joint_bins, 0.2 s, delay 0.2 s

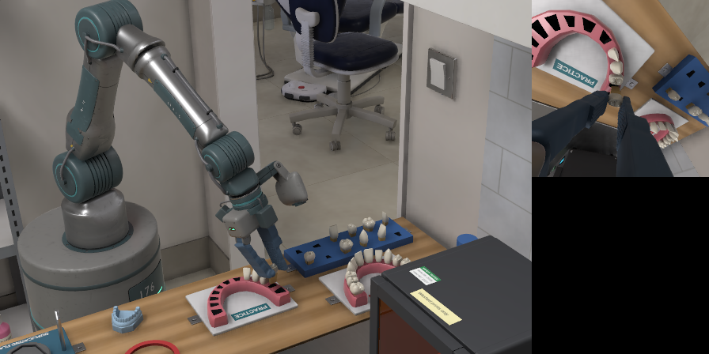R joints 18 18 108 16 36 -10, 583 -135 67, 34 6 -94, 30 94 17, 20. Torso joints 109. Camera 1175 -1347 958, -40 80 -46, 90 43 -4

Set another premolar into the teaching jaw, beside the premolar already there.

128 130 130 130 124 125 0 128
